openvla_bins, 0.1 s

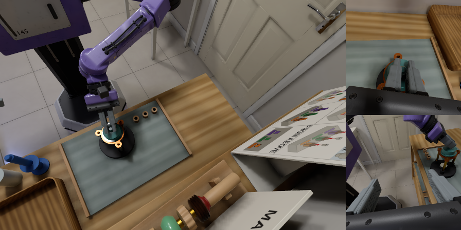R -515 -76 533, 75 -20 63, 50 80 -34, 94. L -209 44 616, 14 95 28, -95 21 -22, 14. Camera 781, 12 -40 -91

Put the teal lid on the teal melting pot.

128 128 128 128 128 128 255 128 128 128 128 128 128 0
